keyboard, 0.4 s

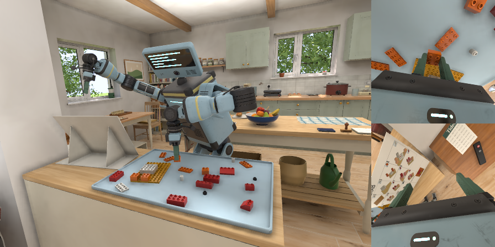R -647 20 1255, -22 97 -12, -50 -1 86, 110. L -59 339 863, 2 100 -1, -3 -1 -100, 31. Base. Camera 407, -1 21 98, 100 5 0

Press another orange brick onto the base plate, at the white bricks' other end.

L> a86 f14 w39 e8 x30
